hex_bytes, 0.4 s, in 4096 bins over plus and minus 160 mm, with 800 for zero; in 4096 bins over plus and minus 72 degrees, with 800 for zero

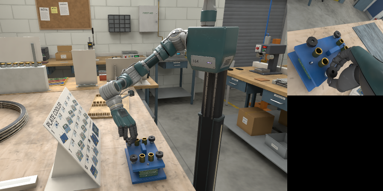R -68 455 763, 0 100 -2, 65 -1 -76, 24, tips 15 27 125, 24 67 126, 6 65 126, -10 40 66, -21 39 59. Base. Camera 545, 0 32 95, 100 0 0

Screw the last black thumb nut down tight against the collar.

8227EE7F68067FCC5CF048228E47AF7E67947D87F378B7CA8008037CE80A8007D3800800800
